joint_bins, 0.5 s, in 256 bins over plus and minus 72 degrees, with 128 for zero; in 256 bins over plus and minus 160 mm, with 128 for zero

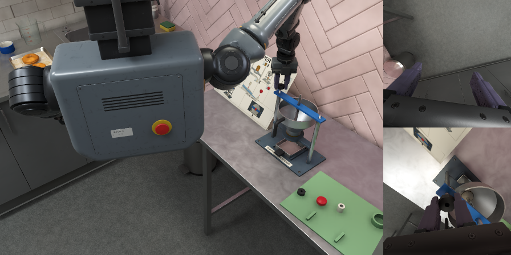R joints -44 132 -11 93 -26 26 -45, 415 -576 295, 0 0 -100, -20 -98 0, 29. L joints 39 -2 -4 62 3 -100 2, 636 204 232, 0 0 -100, 0 100 0, 94. Torso joints 669. Base. Camera -749 -36 1159, 75 -10 -66, -17 -99 -3

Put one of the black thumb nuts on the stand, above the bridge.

125 128 129 127 129 127 128 0 128 128 128 128 128 128 128 255 128 128 128 128
